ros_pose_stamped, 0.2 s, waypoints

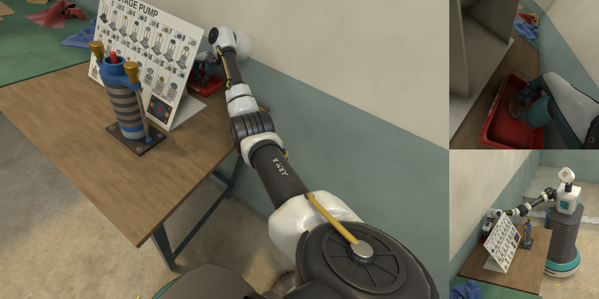R 720 -495 31, 17 2 -99, 97 14 17, 13, tips 14 32 124, 23 60 126, 6 61 125, -10 43 56, -22 42 51. Base. Head -42 41. Camera 164 -61 447, 40 -50 -76, -65 -75 15
pose: {position: {x: 0.7199, y: -0.4954, z: 0.0310}, orientation: {x: 0.652, y: 0.753, z: 0.065, w: 0.057}}
gripper: {position: 0.0132}
thumb: {thumb_x: 0.0140, thumb_y: 0.0323, thumb_z: 0.1236}
index: {index_x: 0.0231, index_y: 0.0602, index_z: 0.1256}
middle: {middle_x: 0.0060, middle_y: 0.0608, middle_z: 0.1254}
ring: {ring_x: -0.0102, ring_y: 0.0434, ring_z: 0.0556}
little: {little_x: -0.0221, little_y: 0.0420, little_z: 0.0507}
base: {forward: 0.0000, left: 0.0000, turn_left: 0.000}
head: {pan: -0.728, tilt: 0.709}

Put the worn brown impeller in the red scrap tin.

pose: {position: {x: 0.7193, y: -0.4957, z: 0.0305}, orientation: {x: 0.652, y: 0.753, z: 0.065, w: 0.057}}
gripper: {position: 0.0152}
thumb: {thumb_x: 0.0140, thumb_y: 0.0303, thumb_z: 0.1236}
index: {index_x: 0.0231, index_y: 0.0622, index_z: 0.1256}
middle: {middle_x: 0.0060, middle_y: 0.0628, middle_z: 0.1254}
ring: {ring_x: -0.0105, ring_y: 0.0428, ring_z: 0.0558}
little: {little_x: -0.0215, little_y: 0.0415, little_z: 0.0512}
base: {forward: -0.0001, left: -0.0003, turn_left: 0.000}
head: {pan: -0.713, tilt: 0.709}
